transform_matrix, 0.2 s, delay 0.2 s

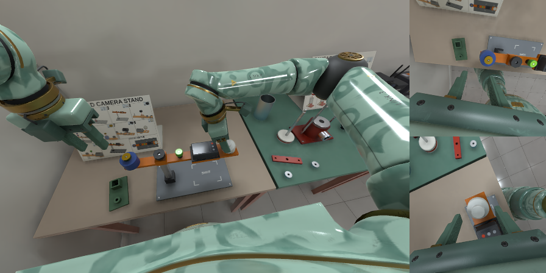R 367 -136 247, -7 -34 -94, -98 18 1, 68. L 346 223 346, 1 -3 -100, -11 -99 3, 43. Base. Camera 109 -14 625, 60 -11 -79, -19 -98 0
right matrix: -0.170 -0.983 -0.070 0.367 -0.921 0.183 -0.344 -0.136 0.351 0.006 -0.936 0.247; gripper: 0.068
left matrix: 0.994 -0.108 0.009 0.346 -0.108 -0.994 -0.026 0.223 0.012 0.025 -1.000 0.346; gripper: 0.043
base: 0.000 0.000 0.000

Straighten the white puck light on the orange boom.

right matrix: -0.147 -0.987 -0.064 0.365 -0.921 0.160 -0.354 -0.145 0.360 0.007 -0.933 0.219
left matrix: 0.994 -0.109 0.008 0.346 -0.108 -0.994 -0.026 0.223 0.011 0.025 -1.000 0.346
base: 0.000 0.000 -0.001
